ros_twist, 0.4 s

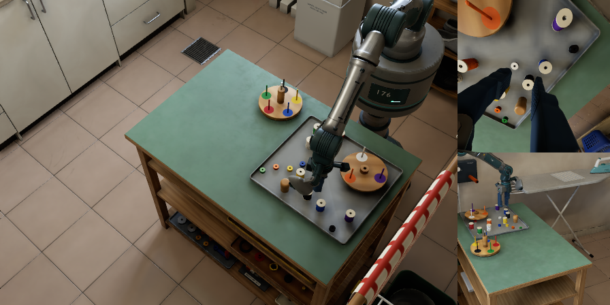R 681 -202 923, -2 0 -100, 99 -14 -2, 41. Base. Camera 1568 -210 2331, -55 -18 -81, -26 96 -4

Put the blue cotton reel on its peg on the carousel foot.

twist: {linear: {x: 0.087, y: 0.046, z: -0.066}, angular: {x: 0.00, y: 0.01, z: 0.18}}
gripper: {position: 0.041}
cmd_vel: {linear: {x: 0.000, y: 0.000}, angular: {z: 0.000}}
